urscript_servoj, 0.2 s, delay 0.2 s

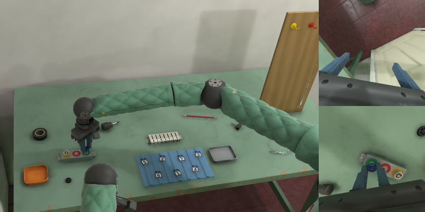R joints 86 24 -95 60 -90 82 -130, 1008 -159 849, 0 0 -100, 23 97 0, 23. L joints 91 56 -82 118 95 -98 63, 676 251 1048, 0 0 -100, 0 100 0, 110. Torso joints 630. Camera 300 847 2084, 29 -72 -63, -89 -44 9
servoj([1.4955, 0.4126, -1.6645, 1.0482, -1.5746, 1.4229, -2.2664]) # right
rq_move(202) # right
servoj([1.5910, 0.9771, -1.4254, 2.0622, 1.6497, -1.7058, 1.0929]) # left
rq_move(0) # left
set_torso([0.630])

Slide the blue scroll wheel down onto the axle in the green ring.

servoj([1.4874, 0.4109, -1.6667, 1.0443, -1.5789, 1.4133, -2.2678]) # right
rq_move(255) # right
